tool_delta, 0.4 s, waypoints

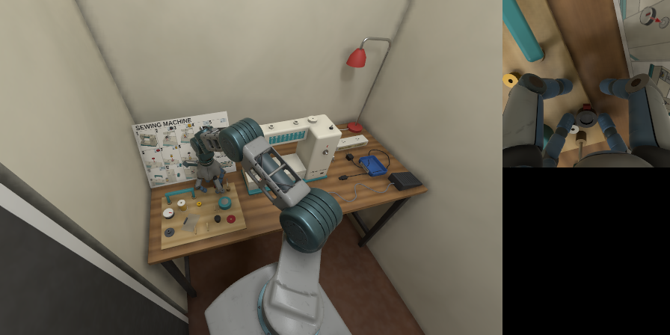R -184 793 619, 1 100 1, 77 -1 64, 62, tips 0 -41 157, 40 0 158, 0 40 158, -41 0 158. Base. Head -26 47. Camera 1540, 0 74 68, 100 0 0

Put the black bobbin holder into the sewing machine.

R500500500500500500487t500506500i493500500m500493500r507500500 B500500500
